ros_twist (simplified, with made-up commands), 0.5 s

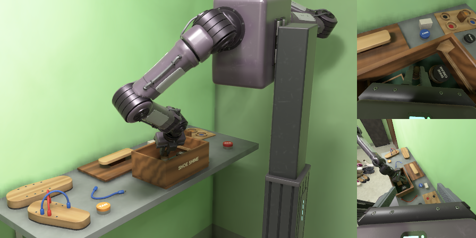R 323 -297 488, 49 55 -67, 81 -58 11, 110. L 391 -45 75, 48 -41 -78, -66 -75 -1, 16. Base. Camera -423 1340 729, 45 -84 -31, -88 -48 0

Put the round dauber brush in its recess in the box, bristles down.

right_twist: {linear: {x: 0.000, y: 0.000, z: 0.000}, angular: {x: 0.00, y: 0.00, z: 0.00}}
right_gripper: {position: 0.110}
left_twist: {linear: {x: 0.000, y: 0.000, z: -0.012}, angular: {x: -0.02, y: 0.00, z: 0.02}}
left_gripper: {position: 0.008}
cmd_vel: {linear: {x: 0.000, y: 0.000}, angular: {z: 0.000}}
